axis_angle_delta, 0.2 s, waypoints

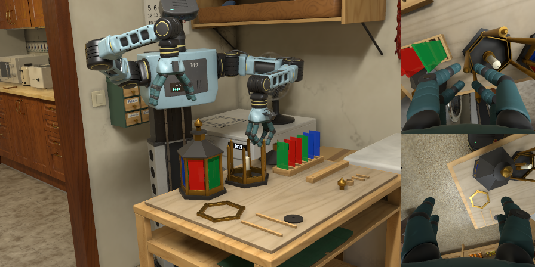R 524 -219 374, 0 0 -100, 0 100 0, 112, tips 19 -66 131, 19 66 131, -19 66 131, -19 -66 131. L 434 159 151, 0 0 -100, 5 -100 0, 21, tips 19 17 131, 19 -20 131, -19 -15 131, -19 14 131. Base. Camera 1912 -742 616, -89 39 -24, 42 91 -6

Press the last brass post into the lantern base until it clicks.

right position: 0.0 0.0 0.0; rotation: 0.50 0.87 0.04 0.1
left position: 0.0 0.0 -0.2; gripper: 1.9; thumb: 0.0 0.1 0.0; index: 0.0 0.3 0.0; middle: 0.0 -0.2 0.1; ring: 0.0 0.2 0.0
base: 0.0 0.0 0.0
